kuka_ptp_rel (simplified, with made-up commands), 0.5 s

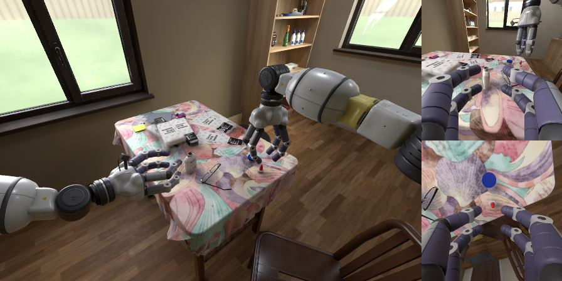R joints 92 10 -87 54 -88 101 -65, 855 -125 119, -11 -4 -99, 34 -94 0, 50, tips 29 -38 235, 29 37 235, -29 38 235, -29 -38 235. L joints 89 72 -117 130 -39 -27 -152, 714 266 131, 79 -58 -18, -59 -81 1, 56, tips 29 40 235, 29 -41 235, -29 -40 234, -29 40 234. Torso joints 518. Camera 159 13 660, 81 12 -57, 15 -99 0

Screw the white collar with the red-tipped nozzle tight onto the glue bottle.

R: PTP_REL {A1 -0.46, A2 3.26, A3 -1.62, A4 6.98, A5 -3.49, A6 -2.47, A7 -38.44}
R: GRIP(50.4)
L: PTP_REL {A1 -1.74, A2 -2.44, A3 -2.93, A4 -0.22, A5 1.70, A6 -7.65, A7 -2.42}
L: GRIP(56.0)
